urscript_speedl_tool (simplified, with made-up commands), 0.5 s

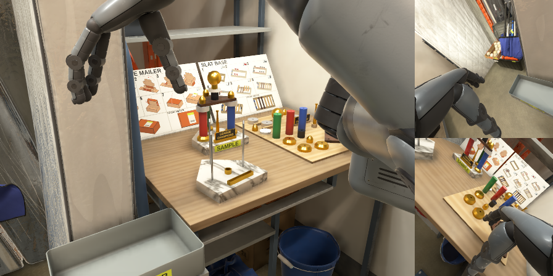R 511 441 1041, 0 100 0, -68 0 73, 96, tips 17 -13 122, 29 106 124, 6 107 125, -18 107 121. L -99 93 412, 1 100 1, 100 -1 6, 96, tips 17 13 122, 29 -106 123, 6 -107 125, -18 -107 121. Base. Camera 509, -1 38 93, 100 3 0

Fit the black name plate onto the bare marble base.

right: speedl(in_tool([0.000, 0.000, 0.013, 0.00, 0.00, 0.00]), a=5)
right: rq_move(0)
right: set_thumb([0.000, 0.000, 0.000])
right: set_index([0.000, 0.000, 0.000])
right: set_middle([0.000, 0.000, 0.000])
right: set_ring([0.000, 0.000, 0.000])
left: speedl(in_tool([0.000, 0.000, 0.013, 0.00, 0.00, 0.00]), a=5)
left: rq_move(0)
left: set_thumb([0.000, 0.000, 0.000])
left: set_index([0.000, 0.000, 0.000])
left: set_middle([0.000, 0.000, 0.000])
left: set_ring([0.000, 0.000, 0.000])
set_base([0.000, 0.000, 0.000])
